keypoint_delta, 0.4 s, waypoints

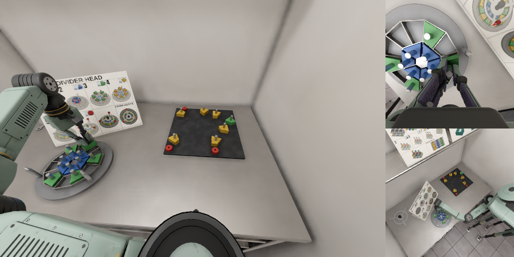R -472 416 374, 0 100 0, 37 0 93, 10. Base. Camera 507, 0 68 73, 100 0 0

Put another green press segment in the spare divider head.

R501509500500501504498501496 B500500500
